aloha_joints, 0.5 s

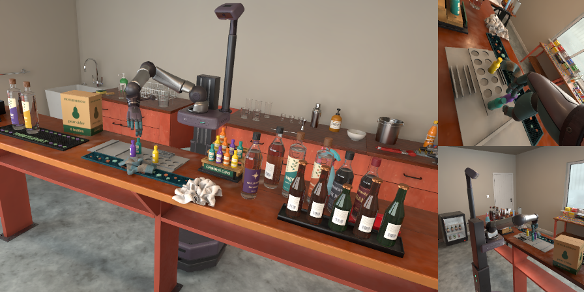R joints 75 69 83 99 -54 46 -27, 544 -108 128, 0 0 -100, 76 65 0, 27, tips 15 25 125, 24 68 126, 7 67 125, -10 40 66, -22 39 60. Torso joints 857. Base. Camera 1826 819 674, -88 -32 -35, -37 92 9
[1.310, 1.208, 1.444, 1.730, -0.941, 0.800, -0.478, 0.29, 0.015, 0.025, 0.125, 0.024, 0.068, 0.126, 0.007, 0.067, 0.125, -0.010, 0.040, 0.066, -0.022, 0.039, 0.060, 0.857, 0.000, 0.000, 0.000]

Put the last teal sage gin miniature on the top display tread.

[1.309, 1.206, 1.441, 1.737, -0.947, 0.790, -0.469, 0.29, 0.015, 0.025, 0.125, 0.024, 0.068, 0.126, 0.007, 0.067, 0.125, -0.010, 0.041, 0.066, -0.021, 0.039, 0.059, 0.857, 0.000, 0.000, 0.000]
